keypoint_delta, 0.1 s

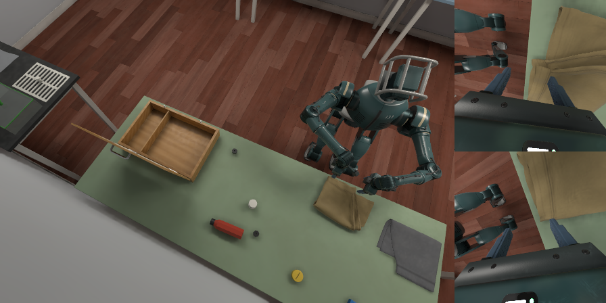R 629 1335 463, 19 98 2, -56 13 -82, 77. L 760 1337 373, -3 98 20, -54 16 -83, 77. Base. Camera 2235, -1 91 40, 100 1 0

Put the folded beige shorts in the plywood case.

R495501497501495509503502510 L494502498502501508503496506 B500500500
